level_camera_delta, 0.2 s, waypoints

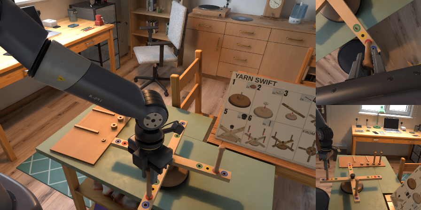R -11 508 388, 0 100 0, 76 0 -65, 20. Base. Camera 682, 1 57 82, 100 -2 0

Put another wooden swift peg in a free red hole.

R500506500500500500522
